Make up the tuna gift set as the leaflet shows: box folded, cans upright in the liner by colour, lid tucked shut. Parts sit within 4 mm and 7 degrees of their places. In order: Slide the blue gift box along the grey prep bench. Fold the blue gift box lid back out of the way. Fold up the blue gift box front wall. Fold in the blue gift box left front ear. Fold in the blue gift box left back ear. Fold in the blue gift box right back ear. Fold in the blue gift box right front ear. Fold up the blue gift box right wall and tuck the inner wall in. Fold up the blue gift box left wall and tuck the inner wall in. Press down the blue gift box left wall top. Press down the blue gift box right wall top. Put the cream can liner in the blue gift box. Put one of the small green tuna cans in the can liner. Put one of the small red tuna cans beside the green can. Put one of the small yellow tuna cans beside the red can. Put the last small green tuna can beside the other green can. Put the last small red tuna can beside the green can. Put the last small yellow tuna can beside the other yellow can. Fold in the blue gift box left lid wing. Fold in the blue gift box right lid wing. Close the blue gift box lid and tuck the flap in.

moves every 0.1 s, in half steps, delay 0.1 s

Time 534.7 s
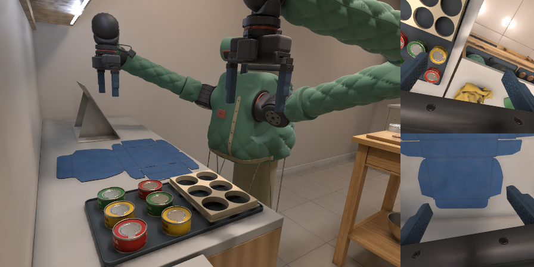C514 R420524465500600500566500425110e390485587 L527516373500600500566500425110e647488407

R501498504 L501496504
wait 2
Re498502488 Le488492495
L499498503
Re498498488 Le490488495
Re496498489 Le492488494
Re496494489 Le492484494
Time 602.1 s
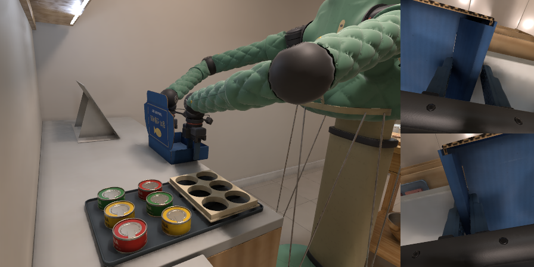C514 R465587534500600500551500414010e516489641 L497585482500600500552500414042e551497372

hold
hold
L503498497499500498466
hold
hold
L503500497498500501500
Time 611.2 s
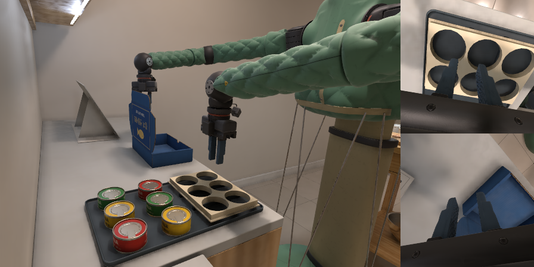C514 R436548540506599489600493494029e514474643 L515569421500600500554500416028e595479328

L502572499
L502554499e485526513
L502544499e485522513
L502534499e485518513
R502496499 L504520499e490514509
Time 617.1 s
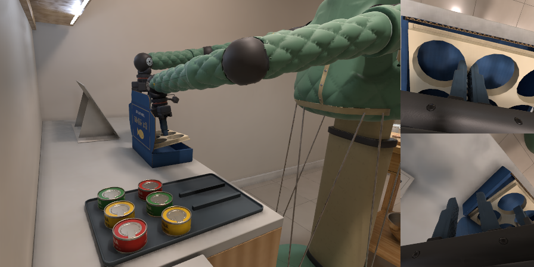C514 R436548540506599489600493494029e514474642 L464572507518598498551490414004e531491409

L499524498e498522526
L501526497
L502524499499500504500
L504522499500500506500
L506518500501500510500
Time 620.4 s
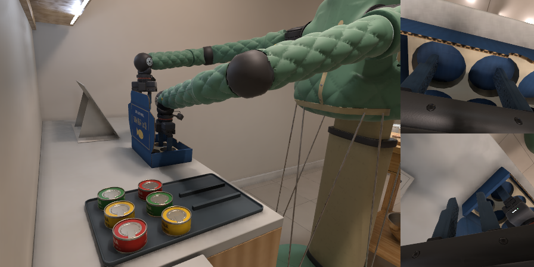C514 R436548540506599489600493494029e514474642 L465583508500600500552500415082e534496405

L517418467499518503500e498456469
L529432436497534505500e512458439
L544464404496550508500e528468413
L551486385498560507500e544478397
L553496380499564509500e552478395
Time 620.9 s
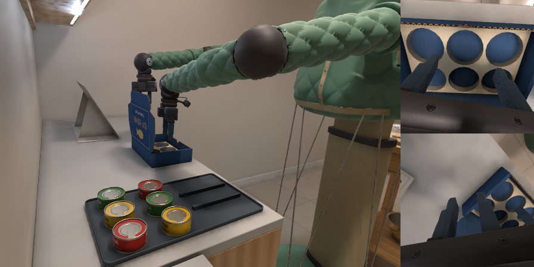C514 R436548540506599489600493494029e514474642 L473568488494600499519500402082e541484383

L548498383499564509500
L545498386499564509500
L535498388501566510500e568484406
L525498391503564510500e569484414
L512498395504562507500e563486429
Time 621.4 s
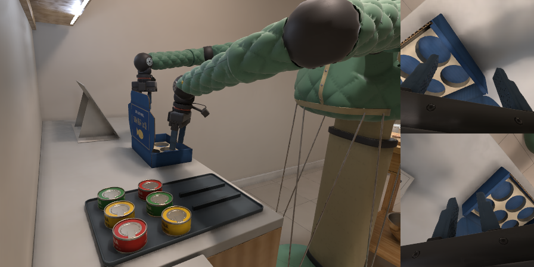C514 R436548540506599489600493494029e514474643 L482568461486599505465500406082e559477355

L504498396504564507500
L497496400506564506500
L495496401506564506500
L494496399509564508500e550500460
L495498401508564506500
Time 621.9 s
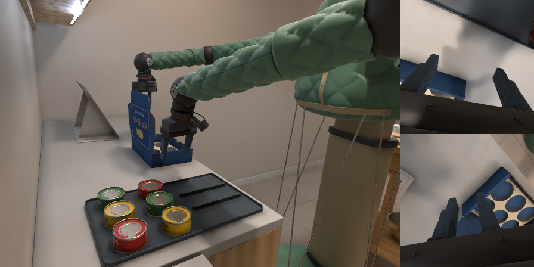C514 R436548540506599489600493494029e514474643 L482568431488597520415500447082e578475338

L495496401508564506500
L496496403509564503500
L495498401509564501500
L496502398511566501500e504520501
L499506399510564499500e497516505
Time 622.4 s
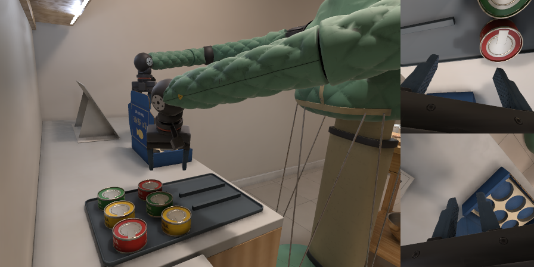C514 R436548540506599490600493494029e514474643 L480568404502594533400500504082e588477332

L498508398510564499500e483522514
L500506430506544500500
L501500470503520501500
hold
hold
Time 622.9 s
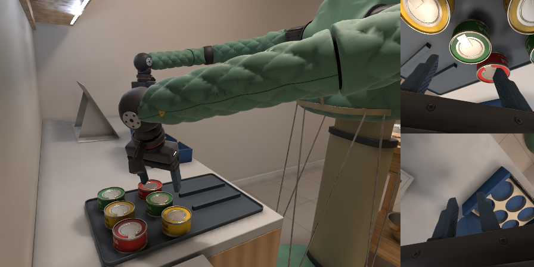C514 R436548540506599490600493494029e514474643 L479570389513593536407499536082e588479332

hold
hold
L500518500
L499536498
L500540500
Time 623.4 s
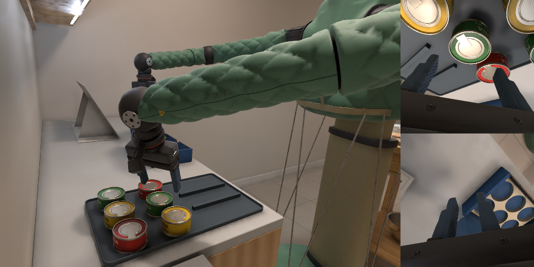C514 R436548540506599489600493494029e514474643 L479573390513593535407500536082e587481333

L502532499
L502528499e476516518
L502524499e476514518
L503512501e480516517
hold
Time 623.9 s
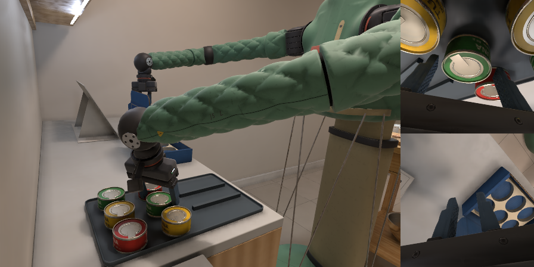C514 R436548540506599490600493494029e514474643 L479581389513593535407500536082e585484334

L503498497
hold
hold
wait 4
L504496499500500500476
hold
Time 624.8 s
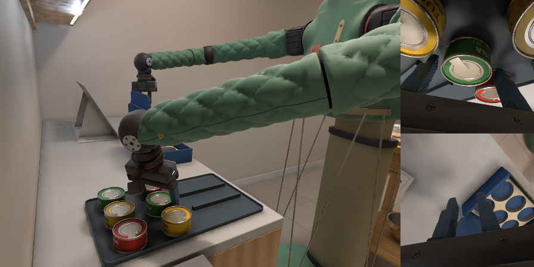C514 R436548540506599490600493494029e514474643 L479581389513593535407500536082e586484334

hold
L502498499
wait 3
L502498499500500500490
hold
hold
L504482499
